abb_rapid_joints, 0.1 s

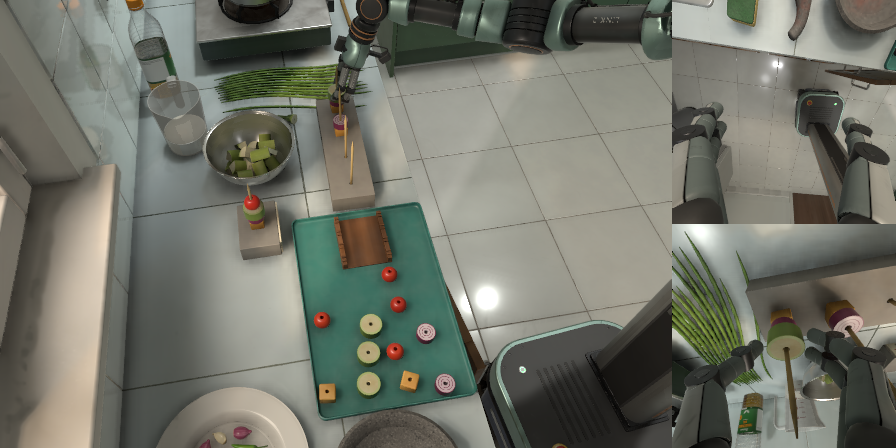R joints 30 52 47 53 -72 -111, 537 -684 111, 35 -3 -93, 21 98 5, 47, tips 0 -32 145, 12 33 146, -12 31 146. L joints -21 136 122 -59 49 -61, 412 361 278, 0 0 -100, 0 -100 0, 126, tips 0 75 145, 12 -74 147, -12 -74 147. Torso joints 775. Base. Camera 768 300 1014, -12 -55 -82, -97 25 -3
T_ROB_R: MoveAbsJ [30.4,52.1,47.4,52.9,-72.2,-111.4], vmax, fine, tool0;
T_ROB_R: g_MoveTo 46.7;
T_ROB_R: Set_thumb [0.0,-31.8,144.9];
T_ROB_R: Set_index [11.5,32.8,145.8];
T_ROB_R: Set_middle [-11.5,31.1,146.3];
T_ROB_L: MoveAbsJ [-20.8,136.1,122.0,-59.4,48.9,-60.8], vmax, fine, tool0;
T_ROB_L: g_MoveTo 126.1;
T_ROB_L: Set_thumb [0.0,75.1,145.4];
T_ROB_L: Set_index [11.5,-74.1,146.5];
T_ROB_L: Set_middle [-11.5,-74.1,146.5];
Set_torso [774.8];
Set_base [0.0,0.0,0.0];

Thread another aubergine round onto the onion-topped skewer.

T_ROB_R: MoveAbsJ [19.9,57.9,57.9,61.0,-71.8,-105.6], vmax, fine, tool0;
T_ROB_R: g_MoveTo 50.3;
T_ROB_R: Set_thumb [0.0,-33.2,144.9];
T_ROB_R: Set_index [11.5,33.1,145.9];
T_ROB_R: Set_middle [-11.5,33.6,146.2];
T_ROB_L: MoveAbsJ [-20.6,135.9,122.2,-59.7,49.0,-60.6], vmax, fine, tool0;
Set_base [-0.1,-0.1,0.0];
